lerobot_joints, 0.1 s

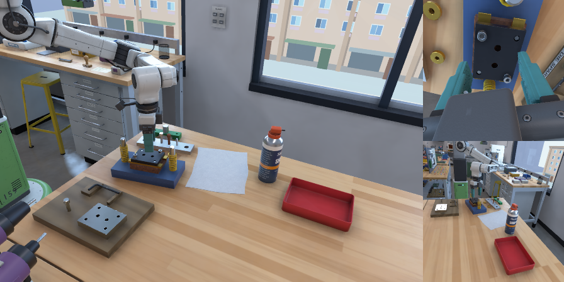R joints -60 67 89 100 -68 -95 -66, 772 51 125, 0 0 -100, 47 -88 0, 63. Torso joints 593. Base. Camera 1285 -685 667, -31 80 -51, 92 39 4
{"j1.pos": -60.3, "j2.pos": 67.0, "j3.pos": 88.9, "j4.pos": 99.8, "j5.pos": -67.5, "j6.pos": -94.7, "j7.pos": -66.2, "grip.pos": 67, "t1.pos": 593.4, "forward.pos": 0.0, "left.pos": 0.0, "turn_left.pos": 0.0}

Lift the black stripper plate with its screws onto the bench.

{"j1.pos": -60.4, "j2.pos": 67.5, "j3.pos": 92.4, "j4.pos": 100.0, "j5.pos": -67.6, "j6.pos": -91.6, "j7.pos": -50.2, "grip.pos": 93, "t1.pos": 593.1, "forward.pos": -0.1, "left.pos": 0.0, "turn_left.pos": 0.0}
